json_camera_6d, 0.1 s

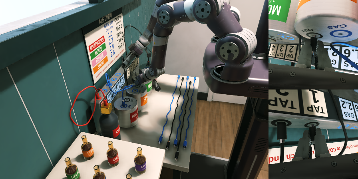R -57 -174 1229, -67 71 21, 28 50 -82, 13. L 23 -43 1156, -40 25 88, -80 36 -47, 14. Base. Camera 740, -7 -84 -54
{"right": {"position": [-0.057, -0.174, 1.229], "rotation": [0.686, 0.491, 0.536, 0.277, 0.505, -0.817], "gripper": 0.013}, "left": {"position": [0.023, -0.043, 1.156], "rotation": [0.439, 0.897, -0.054, -0.802, 0.364, -0.473], "gripper": 0.014}, "base": [0.000, 0.000, 0.000]}

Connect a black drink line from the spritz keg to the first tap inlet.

{"right": {"position": [-0.056, -0.170, 1.232], "rotation": [0.695, 0.483, 0.532, 0.276, 0.504, -0.819], "gripper": 0.000}, "left": {"position": [0.024, -0.039, 1.157], "rotation": [0.446, 0.893, -0.066, -0.802, 0.366, -0.472], "gripper": 0.000}, "base": [0.000, 0.000, 0.000]}
